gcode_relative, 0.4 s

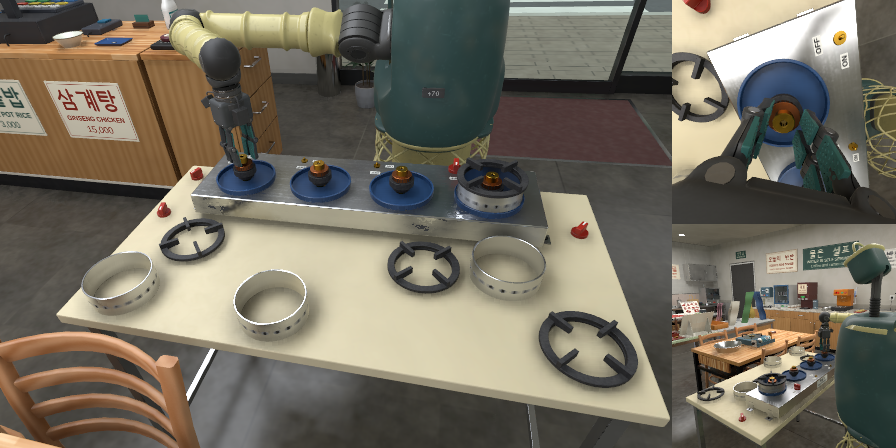R 505 -447 148, -1 0 -100, -83 56 1, 37. Base. Camera 1365 29 665, -75 -22 -62, -23 97 -6

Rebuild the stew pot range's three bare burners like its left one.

G91 G1 X0.3 Y-0.2 Z0.7 A0.0 B0.0 C22.6 S37.1
